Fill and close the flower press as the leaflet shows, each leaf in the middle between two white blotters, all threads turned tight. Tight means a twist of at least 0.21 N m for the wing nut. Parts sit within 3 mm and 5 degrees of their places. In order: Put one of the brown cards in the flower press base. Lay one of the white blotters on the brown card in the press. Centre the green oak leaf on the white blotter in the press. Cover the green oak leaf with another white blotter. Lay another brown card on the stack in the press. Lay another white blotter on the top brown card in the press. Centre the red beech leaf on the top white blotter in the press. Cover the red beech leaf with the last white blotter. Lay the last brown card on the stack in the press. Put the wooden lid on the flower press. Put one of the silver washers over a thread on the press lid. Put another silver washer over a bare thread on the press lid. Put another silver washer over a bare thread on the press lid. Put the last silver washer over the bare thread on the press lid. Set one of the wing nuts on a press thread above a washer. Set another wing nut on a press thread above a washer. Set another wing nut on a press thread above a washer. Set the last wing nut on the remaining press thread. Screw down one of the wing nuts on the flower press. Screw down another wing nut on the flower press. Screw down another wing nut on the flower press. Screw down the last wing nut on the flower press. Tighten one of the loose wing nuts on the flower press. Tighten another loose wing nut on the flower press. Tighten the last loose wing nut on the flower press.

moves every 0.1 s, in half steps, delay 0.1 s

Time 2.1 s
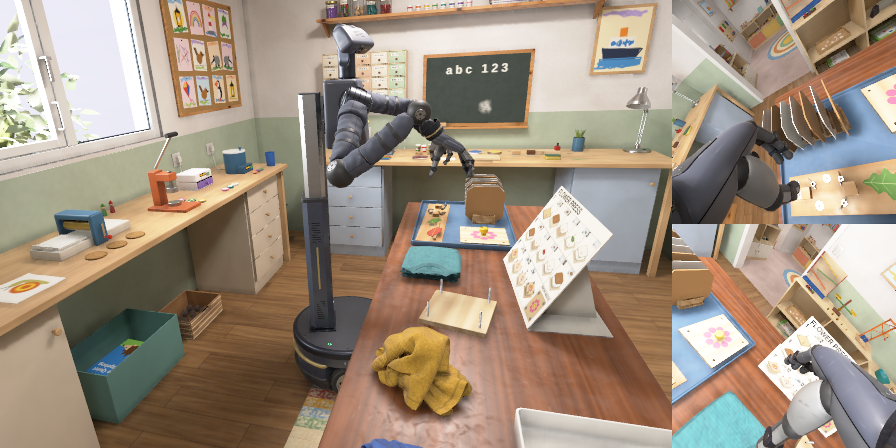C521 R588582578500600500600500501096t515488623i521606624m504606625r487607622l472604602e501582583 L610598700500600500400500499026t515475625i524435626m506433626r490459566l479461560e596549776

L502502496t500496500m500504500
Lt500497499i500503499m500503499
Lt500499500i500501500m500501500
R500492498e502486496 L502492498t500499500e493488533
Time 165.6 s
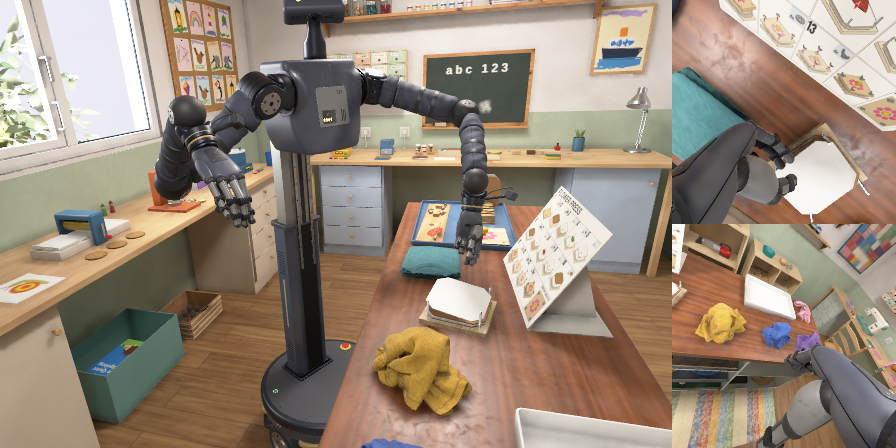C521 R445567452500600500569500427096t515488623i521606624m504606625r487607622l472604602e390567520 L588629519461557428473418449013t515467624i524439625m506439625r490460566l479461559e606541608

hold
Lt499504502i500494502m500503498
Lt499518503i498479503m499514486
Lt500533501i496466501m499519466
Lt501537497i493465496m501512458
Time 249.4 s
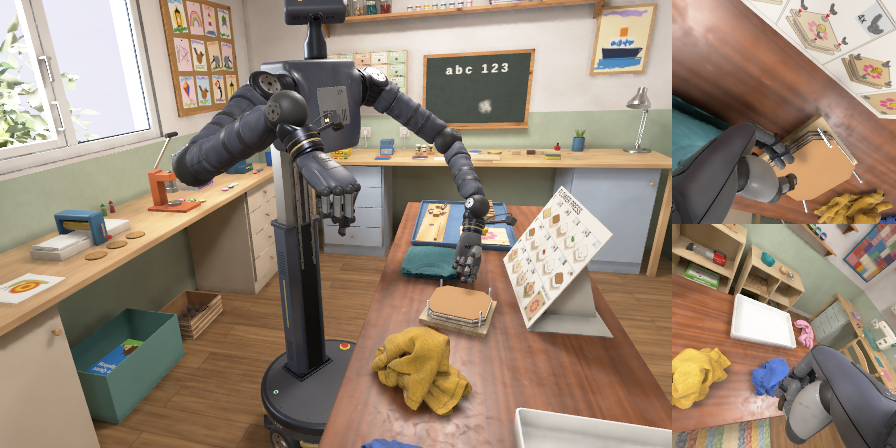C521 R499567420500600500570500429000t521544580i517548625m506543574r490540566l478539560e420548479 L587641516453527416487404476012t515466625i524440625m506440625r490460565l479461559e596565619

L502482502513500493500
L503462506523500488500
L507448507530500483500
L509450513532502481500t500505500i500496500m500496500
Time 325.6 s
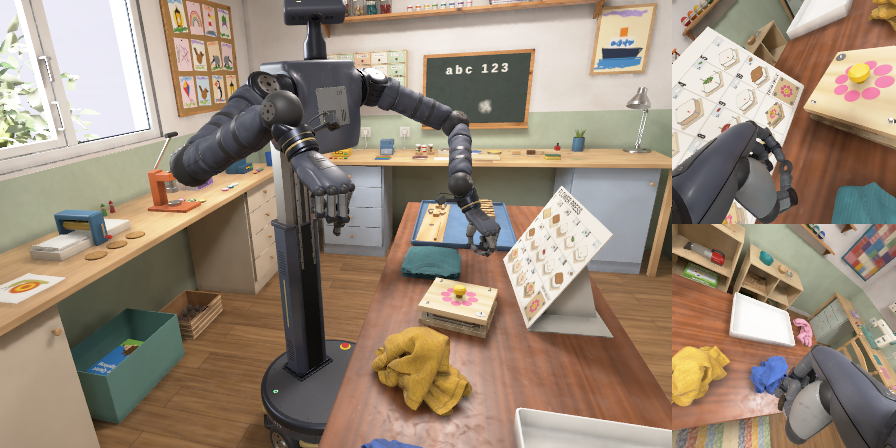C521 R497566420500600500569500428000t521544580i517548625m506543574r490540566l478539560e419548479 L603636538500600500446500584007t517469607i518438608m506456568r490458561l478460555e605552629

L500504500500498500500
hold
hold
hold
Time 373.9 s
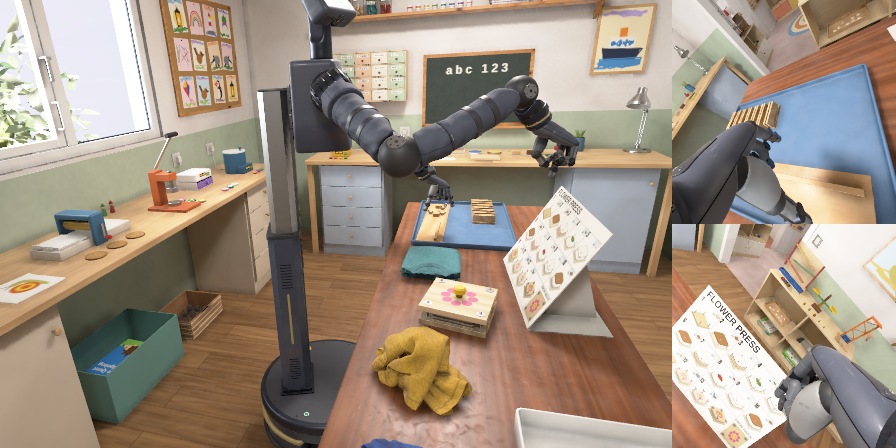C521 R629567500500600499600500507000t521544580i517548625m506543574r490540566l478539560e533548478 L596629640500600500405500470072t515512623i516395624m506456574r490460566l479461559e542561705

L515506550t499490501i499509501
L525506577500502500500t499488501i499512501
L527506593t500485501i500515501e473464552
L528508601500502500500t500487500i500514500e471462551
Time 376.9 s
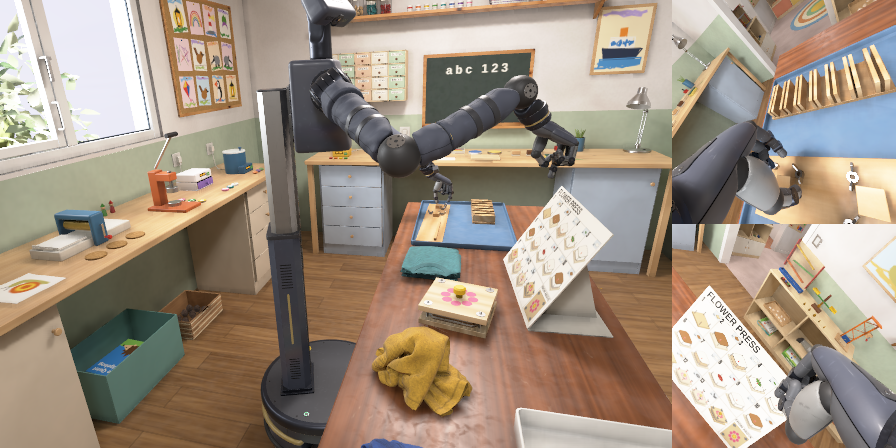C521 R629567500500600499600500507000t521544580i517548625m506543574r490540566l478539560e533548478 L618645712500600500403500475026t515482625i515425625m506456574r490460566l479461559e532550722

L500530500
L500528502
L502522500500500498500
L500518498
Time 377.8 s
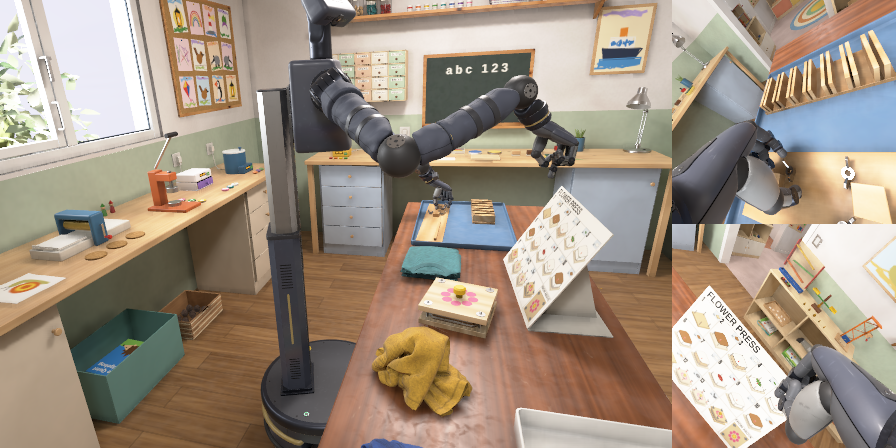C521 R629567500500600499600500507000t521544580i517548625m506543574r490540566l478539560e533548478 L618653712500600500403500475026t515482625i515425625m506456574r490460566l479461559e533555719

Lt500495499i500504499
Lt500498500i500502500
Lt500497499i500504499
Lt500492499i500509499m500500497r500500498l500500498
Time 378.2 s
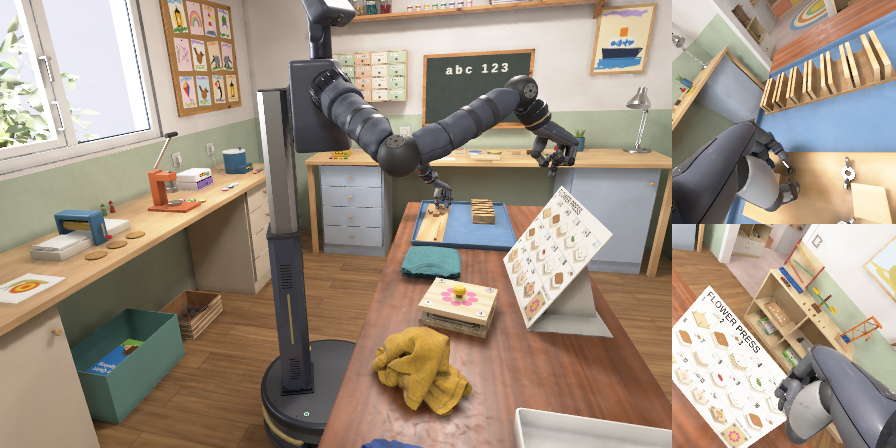C521 R629567500500600499600500507000t521544580i517548625m506543574r490540566l478539560e533548478 L618653712500600500403500475018t515476624i515430625m506456574r490460566l479461559e533555719

Lr500500497l501500497
Lm500500497r500500497
Li501507498m500500497r500500497l501499498
Lm500500497r500500497l500500498
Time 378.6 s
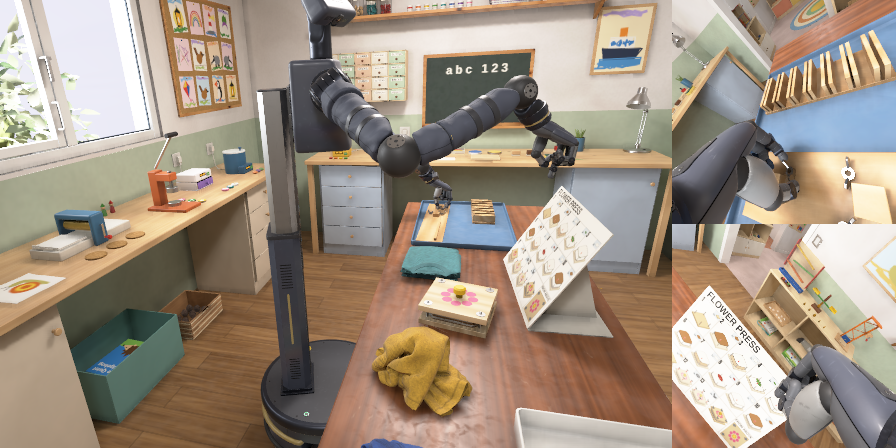C521 R629567500500600499600500507000t521544580i517548625m506543574r490540566l478539560e533548478 L618653712501600500403501475017t515475625i515431626m506456571r490460563l479461557e533555719

Lm500500497r500500497l500500498
L502496500
L502490500m500500497r500499498l500499498
L500486500
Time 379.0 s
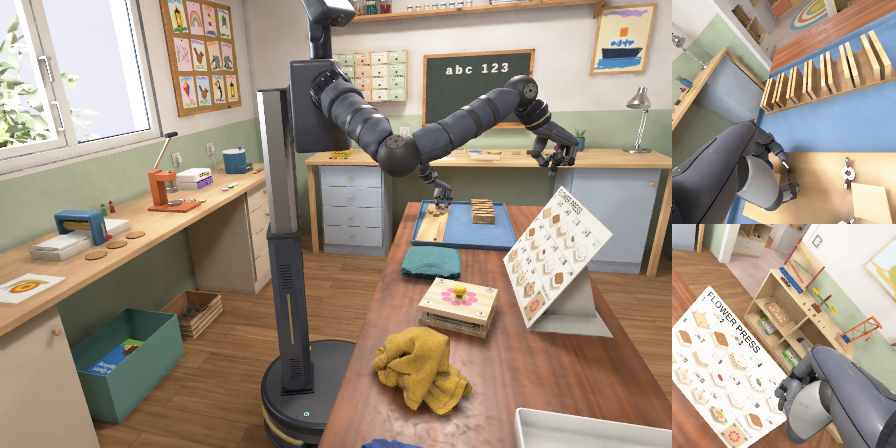C521 R629567500500600499600500507000t521544580i517548625m506543574r490540566l478539560e533548478 L618652712501600500403500475017t515475625i515432625m506456567r490460560l479460554e533555719

L498486500
L500482500m500499499r499499499l500499499e501478512
L500476498
L500464500
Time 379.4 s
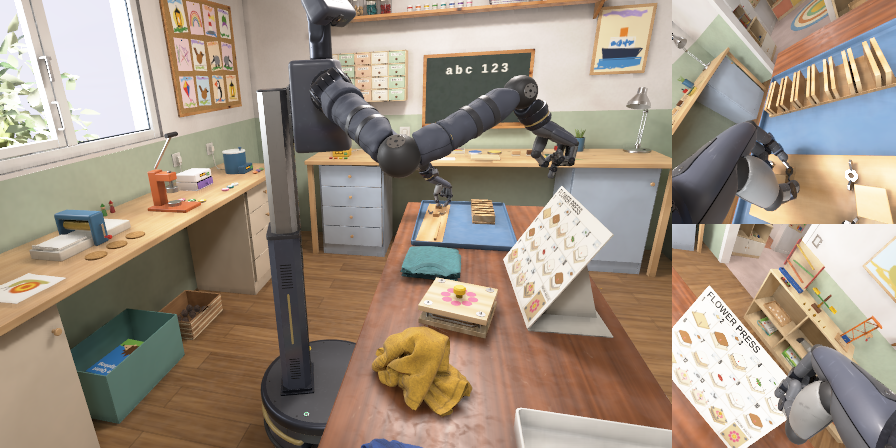C521 R628566500500600499600500507000t521544580i517548625m506543574r490540566l478539560e533548478 L618648712501600500403501475017t515475625i515432625m506456565r490459558l478459553e532552721

L500456500r500499499
L500458500
L498472500
L500486500
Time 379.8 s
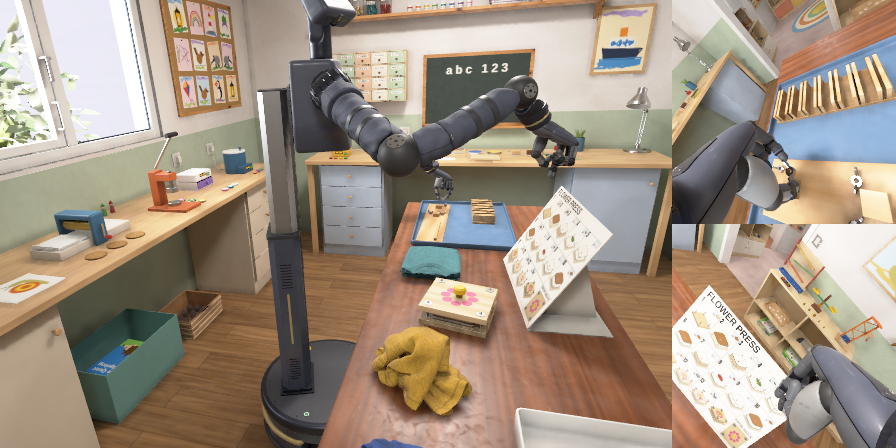C521 R629567500500600499600500507000t521544580i517548625m506543574r490540566l478539560e533548478 L618640712501600500403501475017t515475625i515432625m506455564r490458557l478458552e530547725

hold
hold
hold
L506490480500504500500
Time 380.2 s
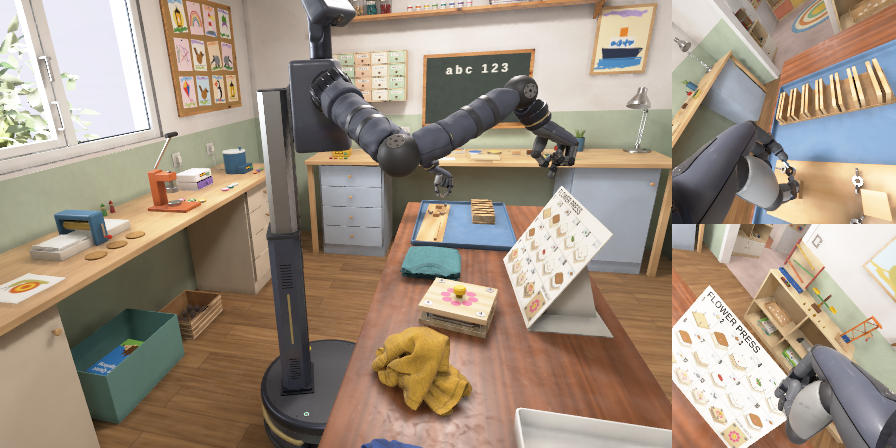C521 R629567500500600499600500507000t521544580i517548625m506543574r490540566l478539560e533548478 L618638712501600500403501475017t515475625i515432625m506455564r490458557l478458552e530545726

L512476457500508500500
L521464434500512500500
L524456420500514500500
L525452410500516502500e527480491
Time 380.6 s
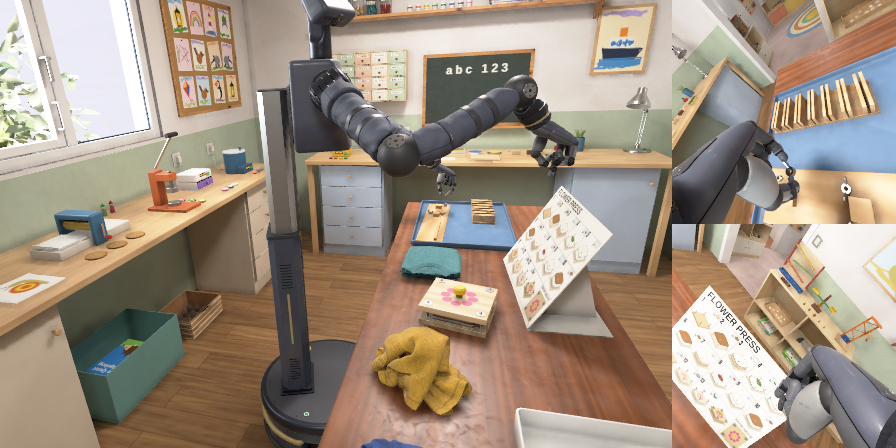C521 R628566500500600499600500507000t521544580i517548625m506543574r490540566l478539560e533548478 L620633704501600500402501480017t515475625i515432625m506455564r490458557l478458552e532544725

L525450410500516502500e533478487
L525452412500516500500e534482483
L522452416500516500500e532484481
L522456422500514500500e532486479
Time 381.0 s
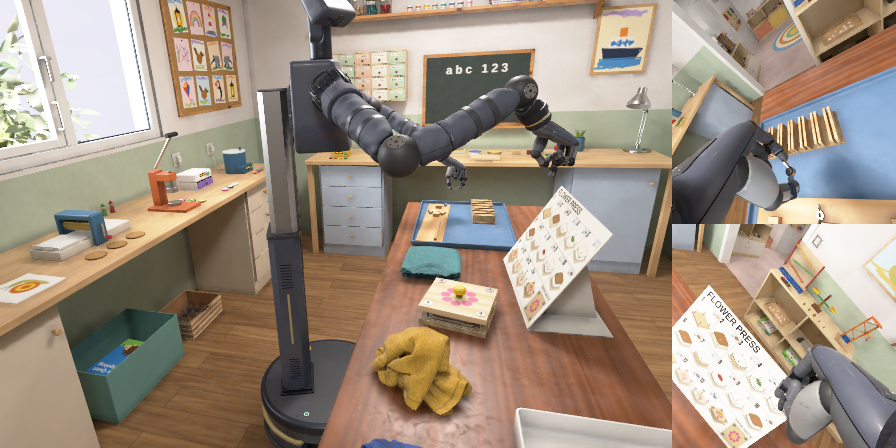C521 R629567500500600499600500507000t521544580i517548625m506543574r490540566l478539560e533548478 L625622685500600500400500492017t515475625i515432625m506455564r490458557l478458552e538541722

L519464433500512500500e530488481
L513476449498508500500
L509484467500506500500
L506492484
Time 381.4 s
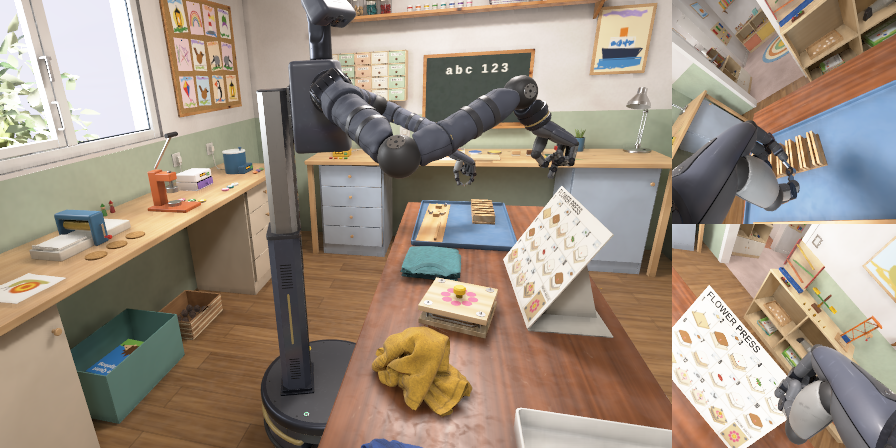C521 R629567500500600499600500507000t521544580i517548625m506543574r490540566l478539560e533549478 L629614671500600500400500501017t515475625i515432625m506455564r490458557l478458552e544539718

hold
hold
hold
L500502500 B500500495
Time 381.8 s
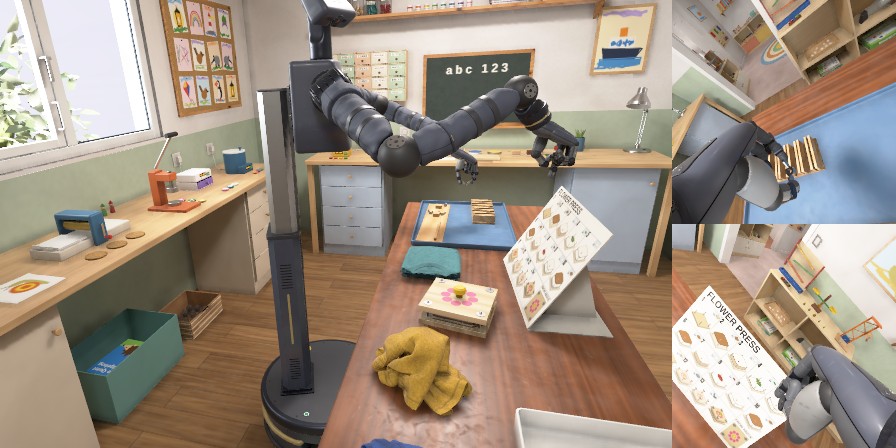C521 R629566500500600499600500507000t521544580i517548625m506543574r490540566l478539560e533548478 L630613669500600500400500502017t515475625i515432625m506455564r490458557l478458552e545539717

B500500487
B500500476
R498504496 L500500496 B500500466
L501500494 B500500457
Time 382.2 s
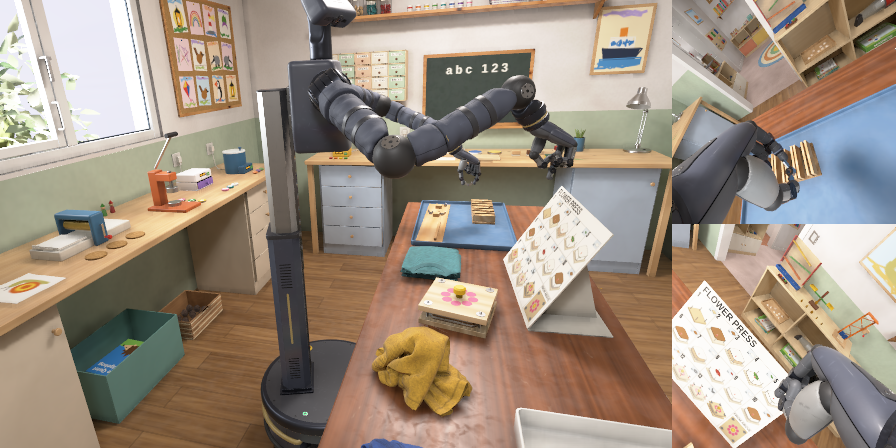C521 R625566495500600499600500503000t521544580i517548625m506543574r490540566l478539560e529548476 L632613664500600500400500505017t515475625i515432625m506455564r490458557l478458552e549539715

R499502494 B500500449
R498502496 L500502496 B500500442
B500500435
B500500429
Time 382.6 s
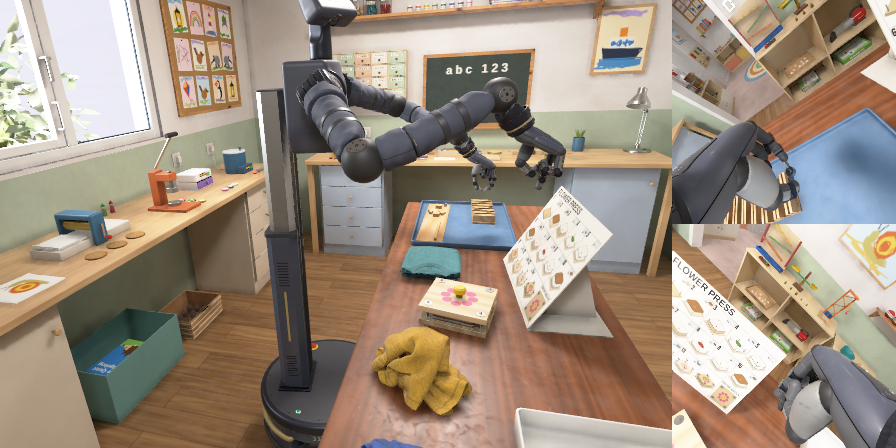C521 R607567474500600499599500488000t521544580i517548625m506543574r490540566l478539560e509548470 L640613640500600500402500520017t515475625i515432625m506455564r490458557l478458552e565539703

B500500425
R517508496 B500500421
B500500419
R511506495 B500500418
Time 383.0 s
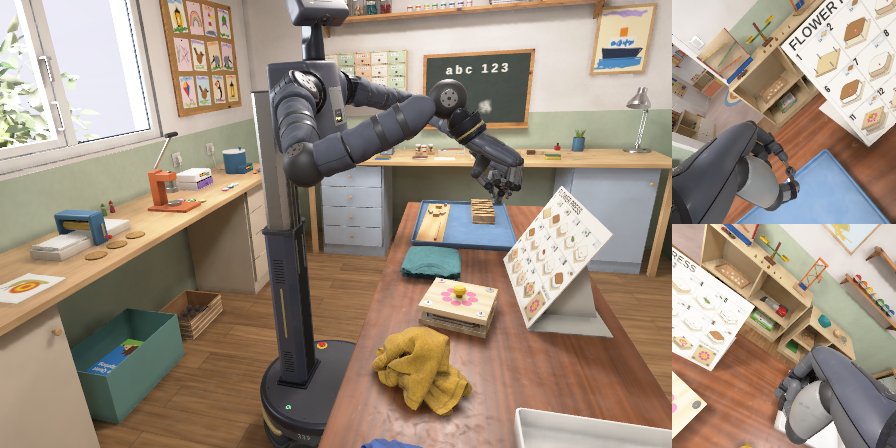C521 R575566449500600499594500467000t521544580i517548625m506543574r490540566l478539560e482549467 L643612603501600500409501541017t515475625i515432625m506455564r490458557l478458552e586539679

B501500417
B501500418
B500500421
B499500425
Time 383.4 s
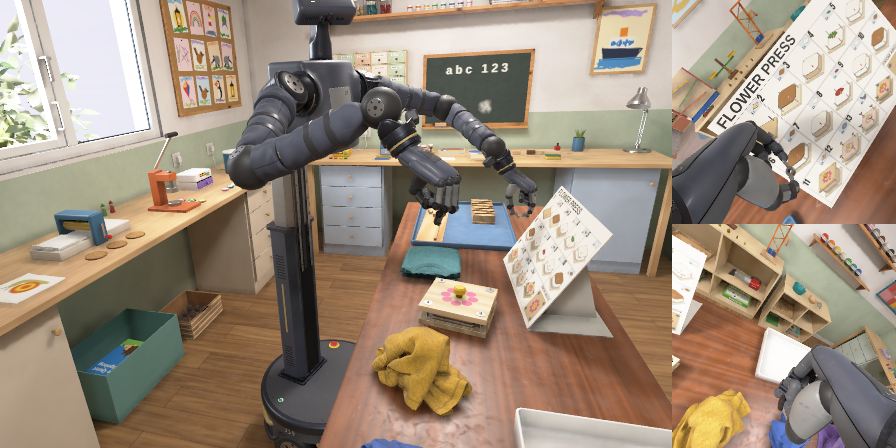C521 R537567428499600500584501445000t521544580i517548625m506543574r490540566l478539560e447548469 L641613562500600500422500562017t515475625i515432625m506455564r490458557l478458552e601539652

B499500430
B500500437
B500500443
R506502501 B500500451
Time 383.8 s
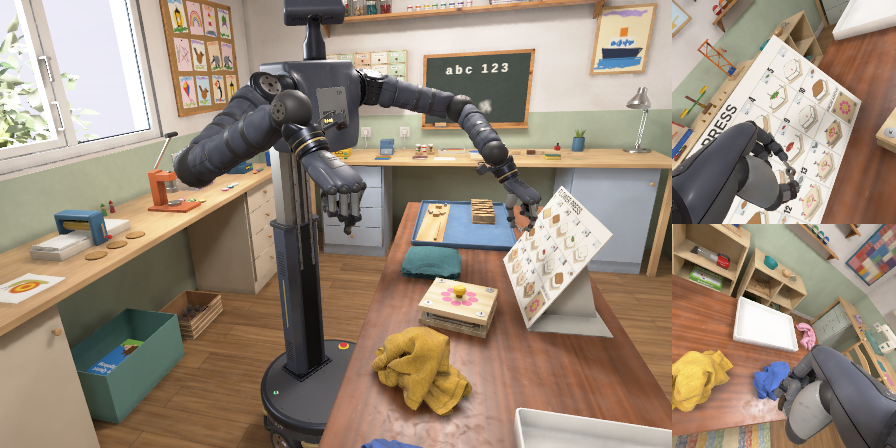C521 R498567420500600500570500429000t521544580i517548625m506543574r490540566l478539560e420548479 L627612529501600500436500577017t515475625i515432625m506455564r490458557l478458552e609539625

R502500502 B500500459
R500500504 B500500468
L502502502 B500500478
R506502501 L506504503 B500500488
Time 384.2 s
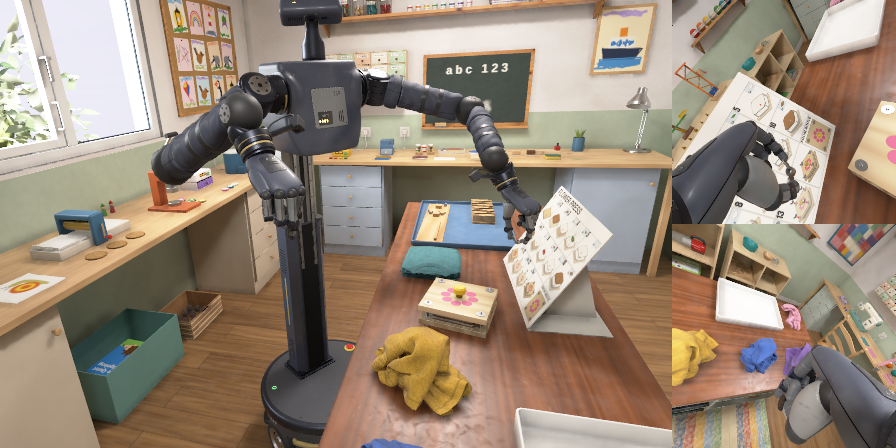C521 R473567419500600500560500420000t521544580i517548625m506543574r490540566l478539560e403548488 L616612510500600500447500585017t515475625i515432625m506455564r490458557l478458552e611539606

R510502501
hold
L502502502
hold
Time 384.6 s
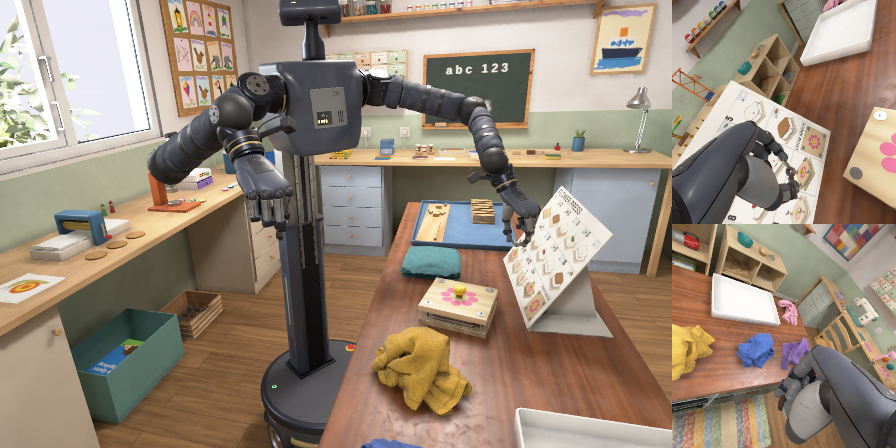C521 R472567419500600500559500419000t521544580i517548625m506543574r490540566l478539560e403549489 L616613508500600500448500586017t515475625i515432625m506455564r490458557l478458552e611539605

R498502500
hold
hold
hold
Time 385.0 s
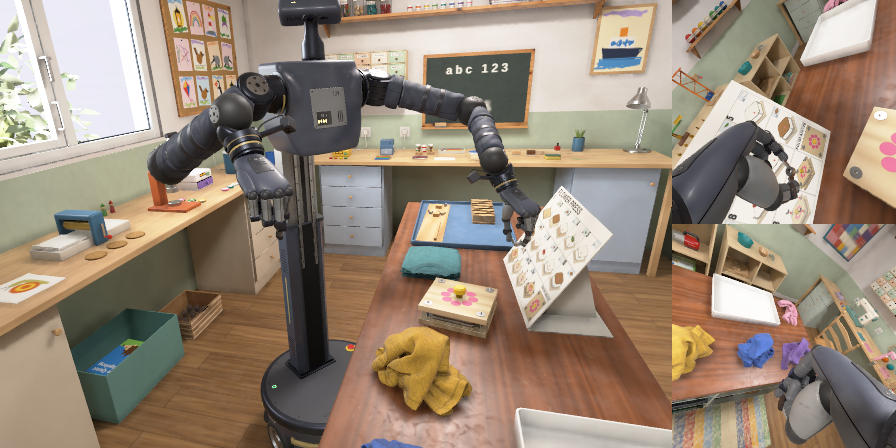C521 R472567419500600500559500419000t521544580i517548625m506543574r490540566l478539560e403549489 L616612508500600500448500586017t515475625i515432625m506455564r490458557l478458552e611539606

L486508483500504500500
L467512463500508500500
L447518443500514500500
L437522429500516500500
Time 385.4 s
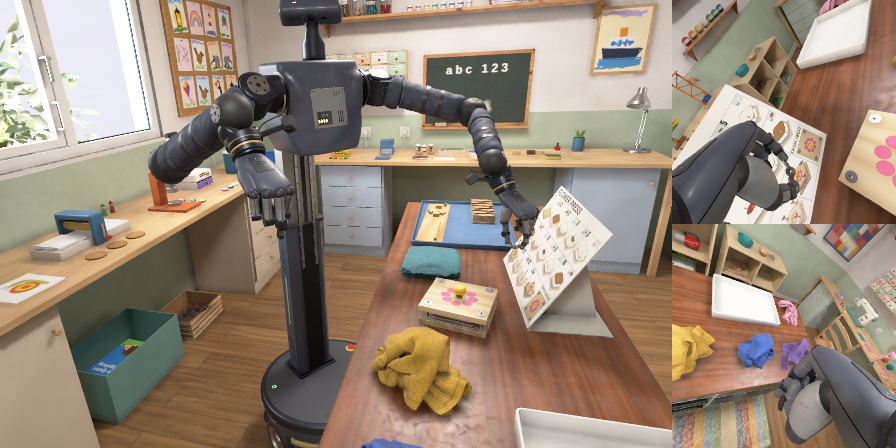C521 R472566419499600500559500419000t521544580i517548625m506543574r490540566l478539560e403549489 L611614503500600500452500588017t515475625i515432625m506455564r490458557l478458552e609541599

L431526423500518500500e468516420
L431526421500518500500e462514420
L433524423500518500500e457514423
L433528427500516500500e451516425
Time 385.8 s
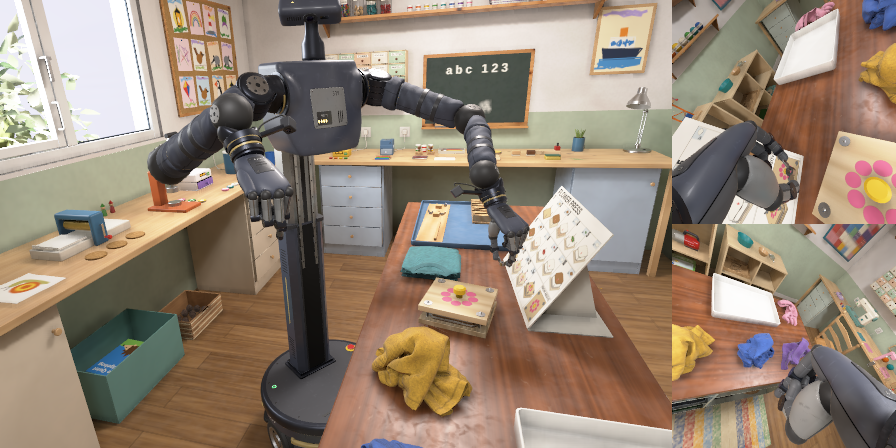C521 R472567419499600500559500419000t521544580i517548625m506543574r490540566l478539560e403548489 L598618489500600500462500593017t515475625i515432625m506455564r490458557l478458552e603544586

L444536438498514500500e452518437
L457546452498512500500
L473554469
L486558481498504500500
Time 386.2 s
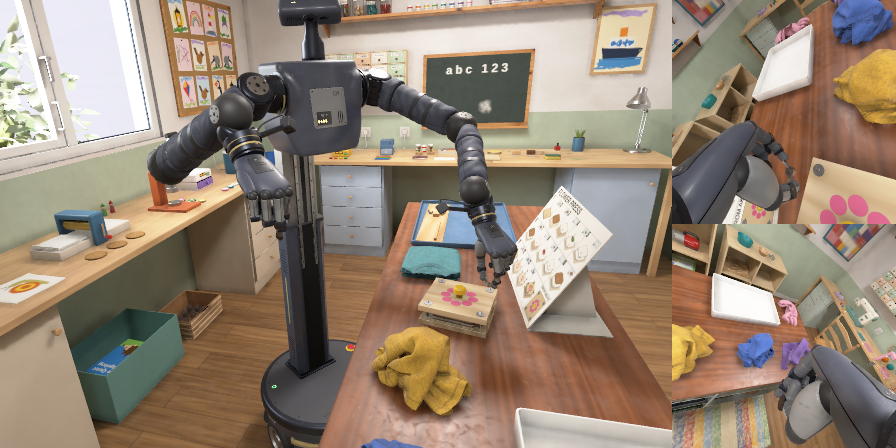C521 R472567419500600500559500419000t521544580i517548625m506543574r490540566l478539560e403549489 L586626475500600500473500596017t515475625i515432625m506455564r490458557l478458552e593548572

L495552491
L498540498
L500522500500500500500
hold
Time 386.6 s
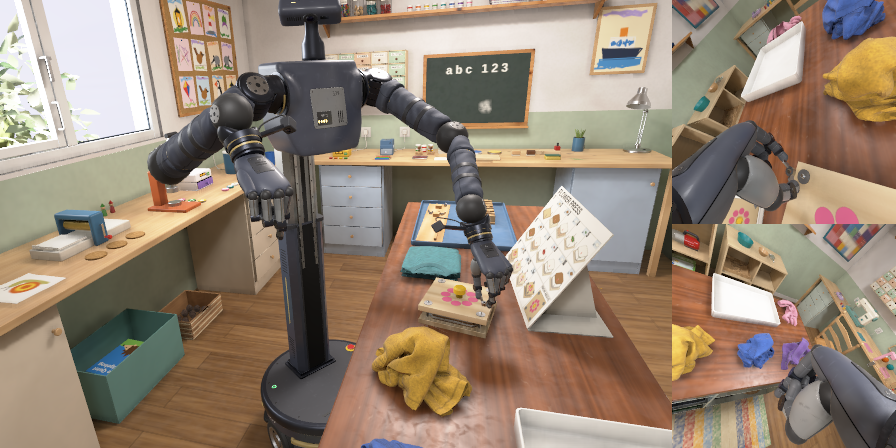C521 R472567419499600500559500419000t521544580i517548625m506543574r490540566l478539560e403549489 L584636472500600500475500597017t515475625i515432625m506455564r490458557l478458552e586554569

hold
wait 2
L504502500
hold
hold
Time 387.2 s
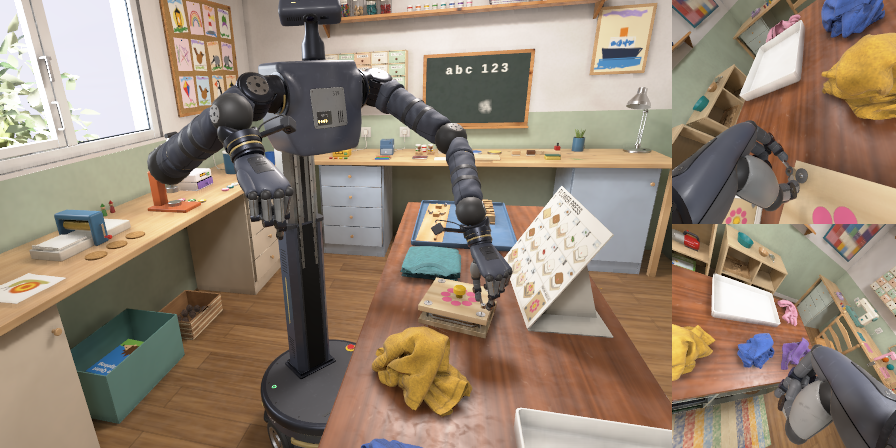C521 R472567419500600500559500419000t521544580i517548625m506543574r490540566l478539560e403549489 L584637473500600500475500597017t515475625i515432625m506455564r490458557l478458552e585555568

L502502500
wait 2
L496508502
L492516503
L492518503
L498516502
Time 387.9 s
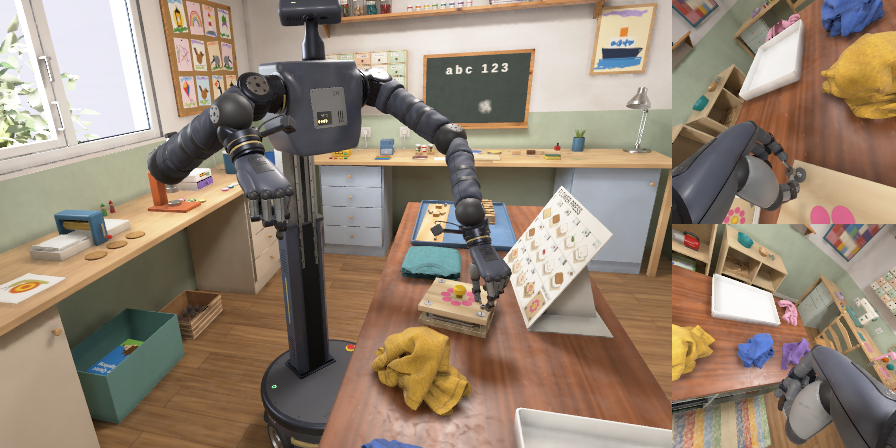C521 R472567419500600500559500419000t521544580i517548625m506543574r490540566l478539560e403549489 L583638473500600500475500597017t515475625i515432625m506455564r490458557l478458552e585555568

L500516502
L500516500
hold
hold
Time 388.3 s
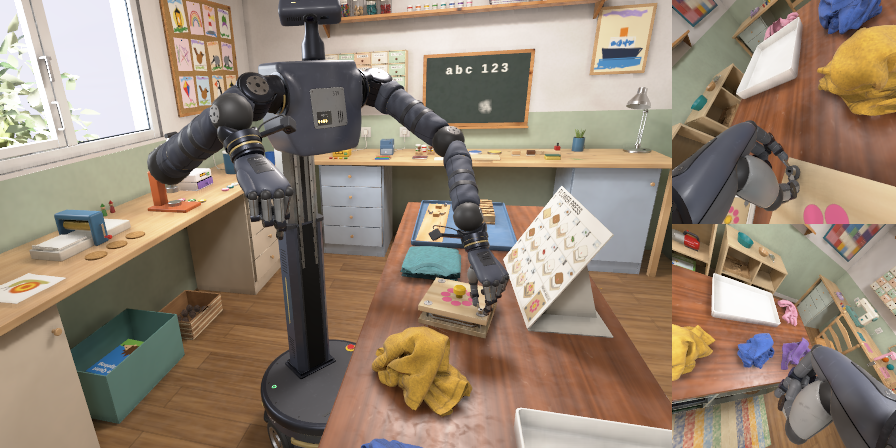C521 R472567419500600500559500419000t521544580i517548625m506543574r490540566l478539560e403549489 L582641473500600500475500597017t515475625i515432625m506455564r490458557l478458552e583557568

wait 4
Li501505499
Lt500497499i500502500
Lt500501500i500499500
Lt500502500i500498500
Lt500503500i500497500
Lt500504500i500496500
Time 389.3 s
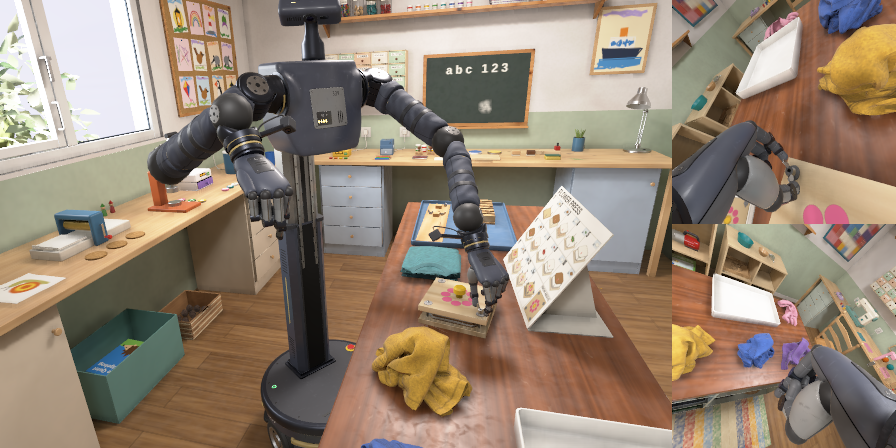C521 R472567419500600500559500419000t521544580i517548625m506543574r490540566l478539560e403549489 L583641473500600500475500597020t515477625i515430625m506455564r490458557l478458552e583557568

Lt500505500m500501503r500500502l500501502
Lt500503500i500497500m500501506l500502503
Lm500501507r500501506l500501502
Lm500500506l501502503
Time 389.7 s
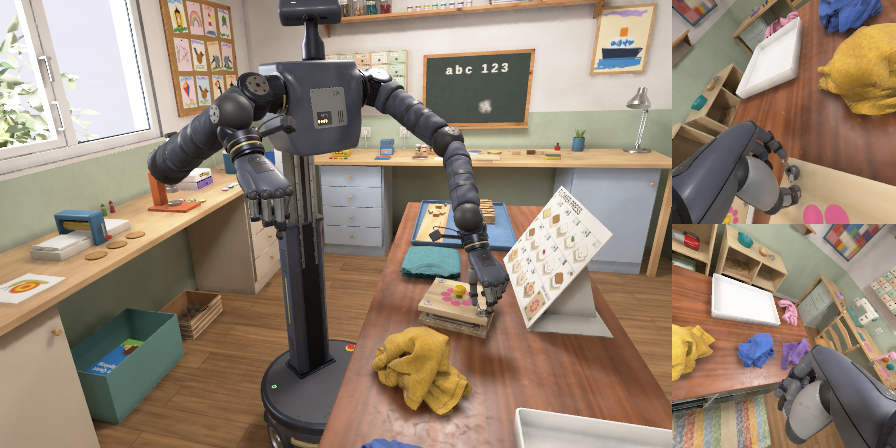C521 R472567419500600500559500419000t521544580i517548625m506543574r490540566l478539560e403549489 L583641473500600500475500597026t515482625i515426625m506456567r490458559l478460554e583557568

Lr500500503l501501503
Lm500500502r500500502l501501503
Lr500500502
L500490500m500500501l500500502
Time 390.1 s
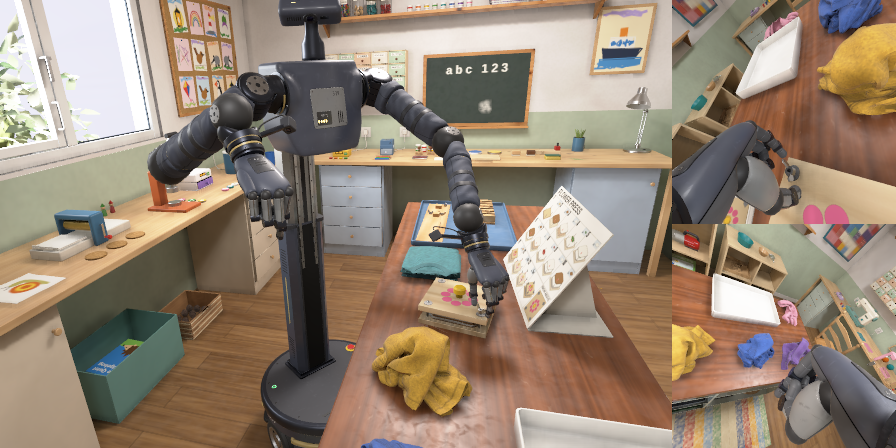C521 R472567419500600500559500419000t521544580i517548625m506543574r490540566l478539560e403549489 L583641473500600500475500597026t515482625i515425625m506456573r490459564l479461558e583557568

L500472500r500501501
L502452500e531468507
L502440502e535460509
L516436518500492500500e546462525
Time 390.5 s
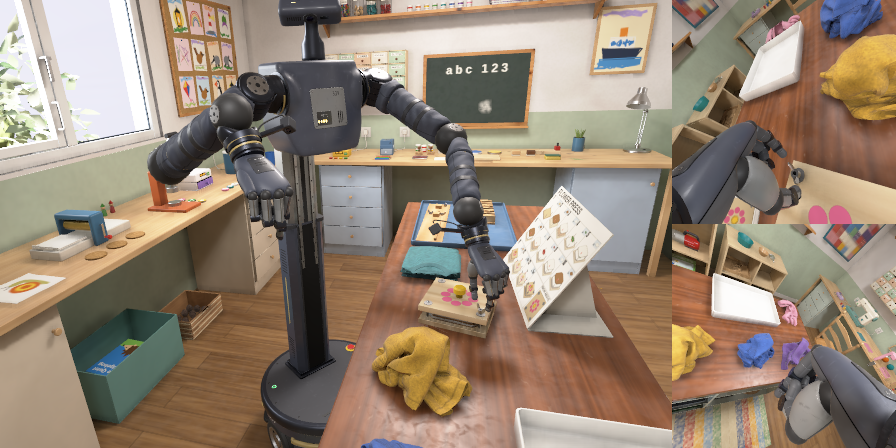C521 R472567419500600500559500419000t521544580i517548625m506543574r490540566l478539560e403549489 L582635473500600500475500597026t515482625i515425625m506456574r490460566l479461559e586554569

L534438540500480500500e556466544
L554450562500472500500
L565464575502466500500
L568478581502462502500
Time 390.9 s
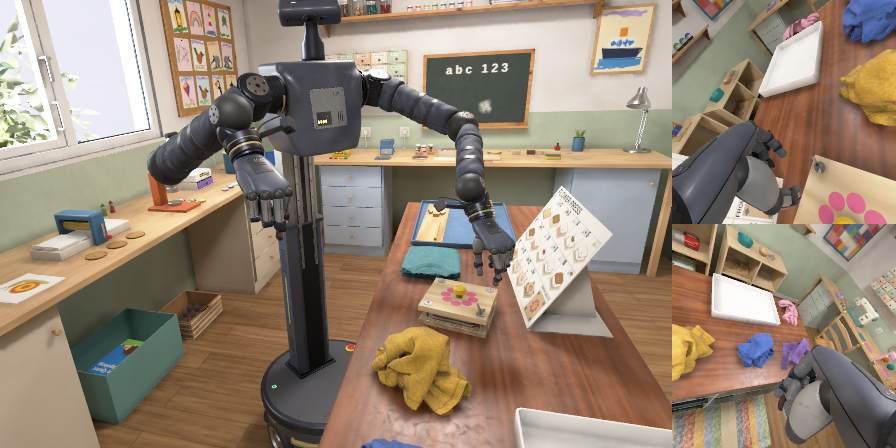C521 R472567419500600500559500419000t521544580i517548625m506543574r490540566l478539560e403549489 L589622480501600499463501593026t515482625i515425625m506456574r490460566l479461559e597547578

L569480579500462502500e540484568
L569480579500462500500e536480566
L567478579502462500500
L566480581502462500500
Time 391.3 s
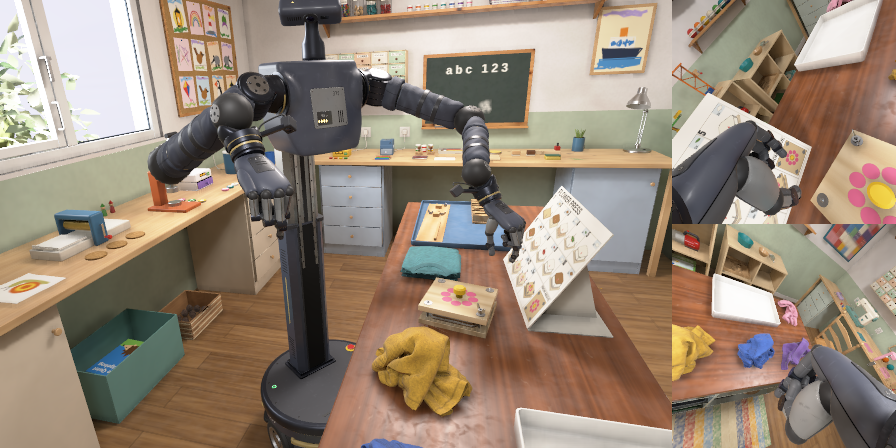C521 R472567419500600500559500419000t521544580i517548625m506543574r490540566l478539560e403548489 L603616497500600499439501579026t515482625i515425625m506456574r490460566l479461559e606544593

L569480579502462500500
L565482575502464500500e519480556
L558482568500468500500e515478550
L545486553500474500500
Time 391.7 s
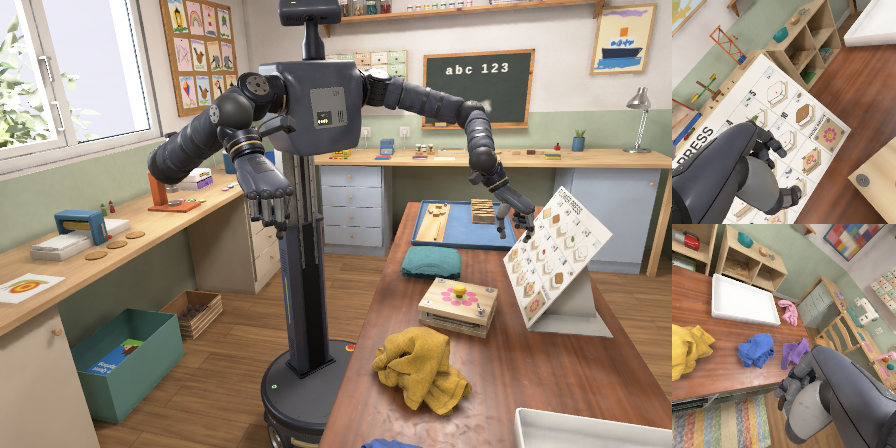C521 R472567419500600500559500419000t521544580i517548625m506543574r490540566l478539560e403549489 L617611514500600500419500559026t515482625i515425625m506456574r490460566l479461559e611541606

L533492537502482500500
L518498522502490500500
L507500507
hold
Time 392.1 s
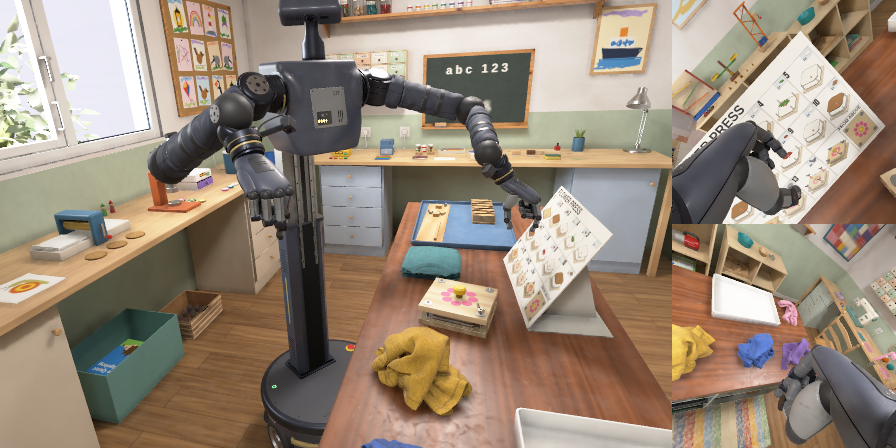C521 R472567419500600500559500419000t521544580i517548625m506543574r490540566l478539560e403548489 L624609523500600500412500547026t515482625i515425625m506456574r490460566l479461559e612539612

L502502500
hold
B500500503
B500500512
B500500524
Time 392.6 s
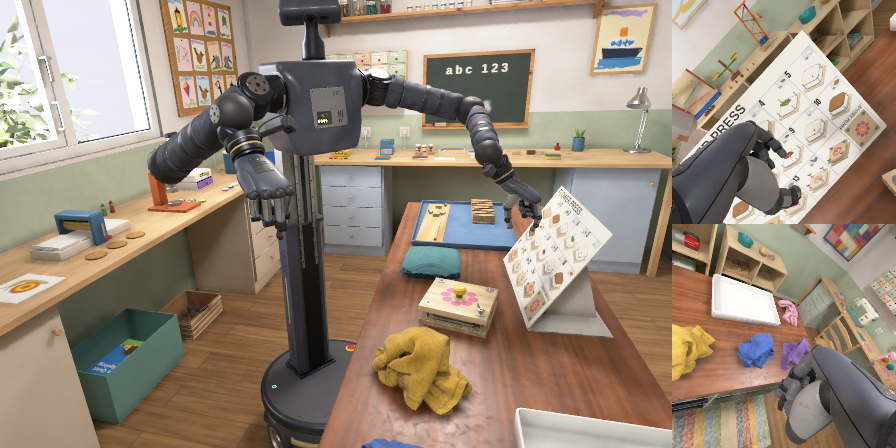C521 R472567419500600500559500419000t521544580i517548625m506543574r490540566l478539560e403548488 L625608523500600500411500546026t515482625i515425625m506456574r490460566l479461559e612539613

R506502501 L504504502 B500500535
B500500544
R506500503 L504504504 B500500554
R504500502 B500500562
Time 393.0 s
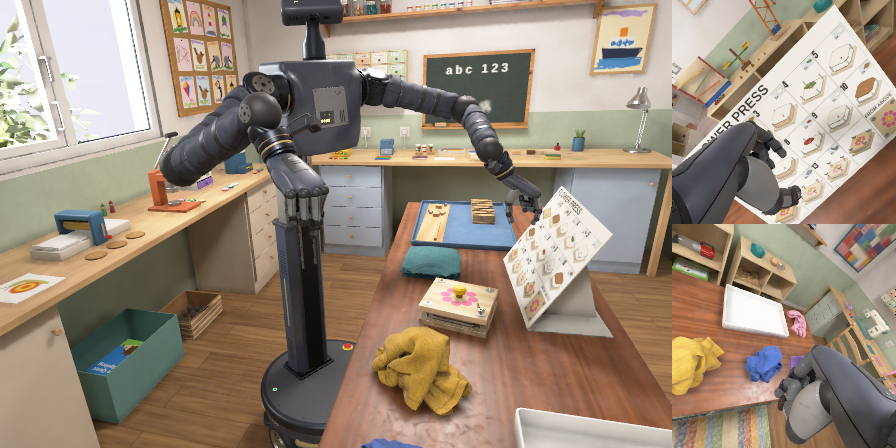C521 R490567419500600500566500425000t521544580i517548625m506543574r490540566l478539560e414549482 L632608537500600500407500538026t515482625i515425625m506456574r490460566l479461559e610539625

B500500568
L502502502 B500500573
R502502502 B500500578
L502502502500498500500 B500500580
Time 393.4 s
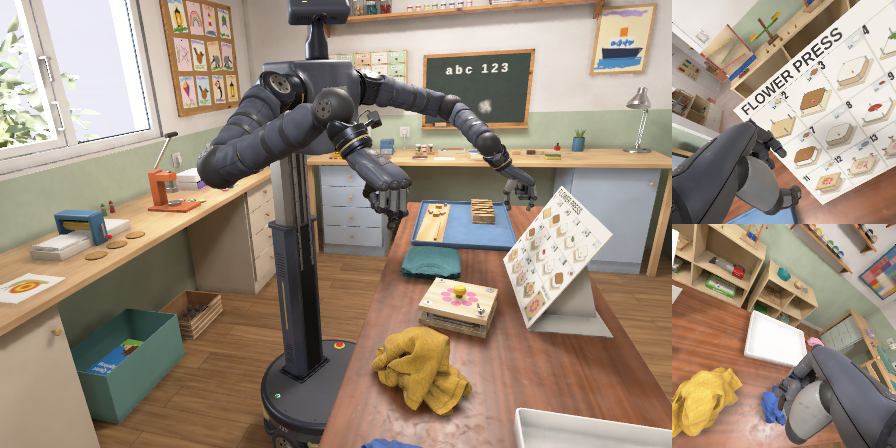C521 R526567426500600500580500440000t521544580i517548625m506543574r490540566l478539560e439549472 L641609569500600500402500519026t515482625i515425625m506456574r490460566l479461559e603539652

B500500581
B500500580
B500500578
L500502500 B500500573
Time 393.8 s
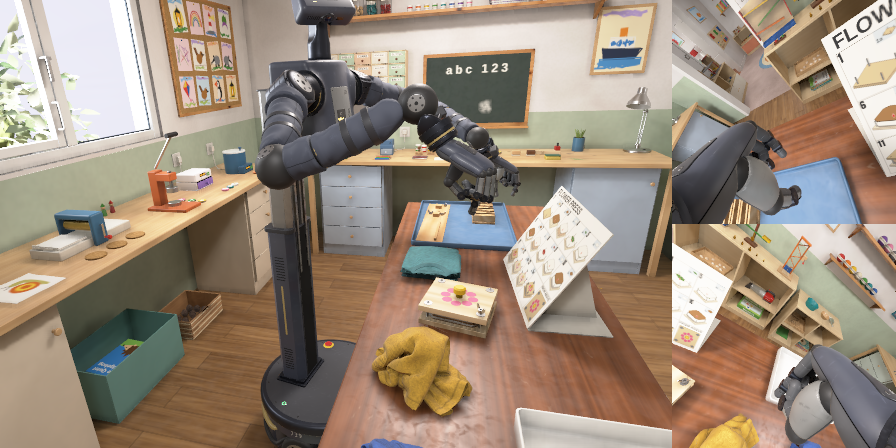C521 R566567443500600500592500461000t521544580i517548625m506543574r490540566l478539560e472549466 L644609610500600500400500494026t515482625i515425625m506456574r490460566l479461559e587539680

B500500568
B500500561
R517512492 B500500553
L506506497 B500500543
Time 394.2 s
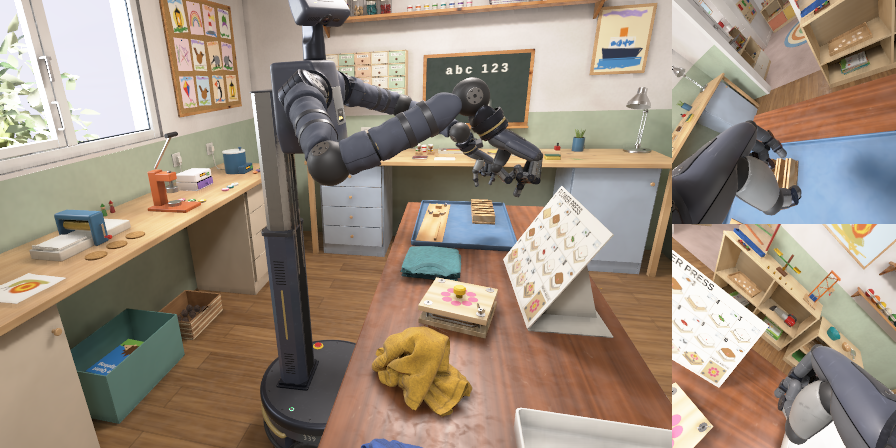C521 R596566465500600499598500480000t521544580i517548625m506543574r490540566l478539560e501549469 L638608644500600500403500474026t515482625i515425625m506456574r490460566l479461559e570539700

L498500500 B500500534
R490498499 B501500524
R490500497 L494500497 B501500512
R493502493 L497500494500502500500
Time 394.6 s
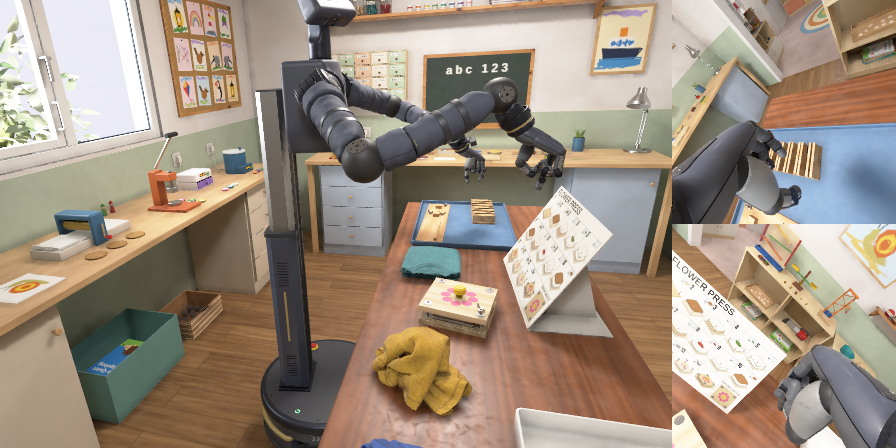C521 R611567478500600499600500491000t521544580i517548625m506543574r490540566l478539560e514549472 L634609661500600500407500464026t515482625i515425625m506456574r490460566l479461559e558539709

hold
hold
L502502502
hold
